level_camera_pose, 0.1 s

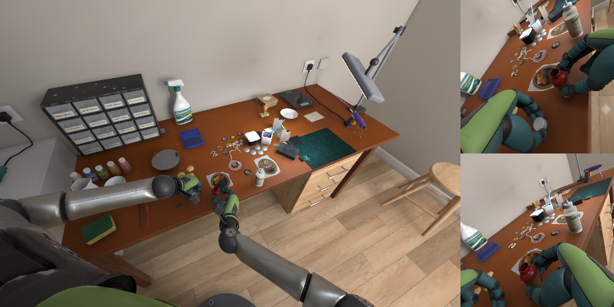R -53 664 391, -63 46 63, 71 0 71, 24, tips 16 26 124, 24 65 126, 6 65 125, -10 40 59, -21 40 53. L -151 674 395, -1 100 -1, -42 -1 -91, 16, tips 16 -33 123, 23 -64 125, 7 -64 125, -10 -41 57, -22 -41 51. Camera 702, 0 73 68, 100 0 0
R487666348437546563571500571024t500500500i500500500m500500500r500500500l500500500 L462669349499600499458499409016t500500500i500500500m500500500r500500500l500500500

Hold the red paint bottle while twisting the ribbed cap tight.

R487666348437546563571500571010t501521494i498487496m500488496r500501499l500501499 L463659349499600499460499408001t501479492i498511496m499512494r499499499l501501500
